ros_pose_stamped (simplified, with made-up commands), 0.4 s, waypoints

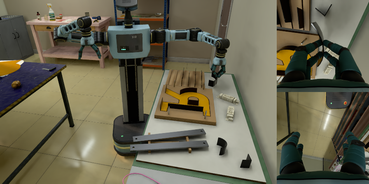R 337 -269 326, 0 0 -100, 0 100 0, 112, tips 19 -66 131, 19 66 131, -19 66 131, -19 -66 131. L 372 605 155, 0 0 -100, 17 99 0, 0, tips 18 7 130, 19 -7 130, -19 -6 131, -19 8 131. Base. Camera 1653 -3 794, -86 3 -50, 6 100 -3
right_pose: {position: {x: 0.3368, y: -0.2688, z: 0.3260}, orientation: {x: 0.000, y: -1.000, z: 0.001, w: 0.001}}
right_gripper: {position: 0.1117}
right_thumb: {thumb_x: 0.0186, thumb_y: -0.0659, thumb_z: 0.1311}
right_index: {index_x: 0.0186, index_y: 0.0657, index_z: 0.1312}
right_middle: {middle_x: -0.0186, middle_y: 0.0657, middle_z: 0.1312}
right_ring: {ring_x: -0.0186, ring_y: -0.0657, ring_z: 0.1312}
left_pose: {position: {x: 0.3719, y: 0.6048, z: 0.1554}, orientation: {x: -0.086, y: -0.996, z: -0.002, w: 0.002}}
left_gripper: {position: 0.0000}
left_thumb: {thumb_x: 0.0185, thumb_y: 0.0066, thumb_z: 0.1302}
left_index: {index_x: 0.0186, index_y: -0.0074, index_z: 0.1305}
left_middle: {middle_x: -0.0186, middle_y: -0.0061, middle_z: 0.1311}
left_ring: {ring_x: -0.0186, ring_y: 0.0076, ring_z: 0.1307}
base: {forward: 0.0000, left: 0.0000, turn_left: 0.000}

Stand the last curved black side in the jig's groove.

right_pose: {position: {x: 0.3368, y: -0.2689, z: 0.3259}, orientation: {x: 0.000, y: -1.000, z: 0.001, w: 0.002}}
left_pose: {position: {x: 0.4557, y: 0.5186, z: 0.1396}, orientation: {x: 0.153, y: -0.988, z: 0.000, w: 0.000}}
left_thumb: {thumb_x: 0.0184, thumb_y: -0.0044, thumb_z: 0.1244}
left_index: {index_x: 0.0186, index_y: 0.0109, index_z: 0.1206}
left_middle: {middle_x: -0.0186, middle_y: 0.0128, middle_z: 0.1207}
left_ring: {ring_x: -0.0186, ring_y: -0.0111, ring_z: 0.1206}
base: {forward: 0.0001, left: 0.0000, turn_left: 0.000}
